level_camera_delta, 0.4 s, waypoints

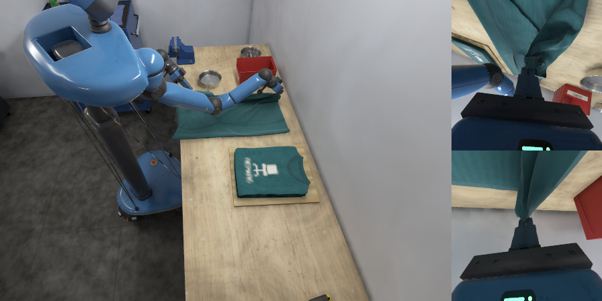R 358 1022 1183, 56 76 34, -52 0 86, 3. L -177 960 1112, 64 71 -30, 12 29 95, 2. Base. Camera 1991, 2 81 58, 100 -3 0

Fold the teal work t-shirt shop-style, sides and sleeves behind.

R502509483499505501501 L503524477500500500498 B500500500
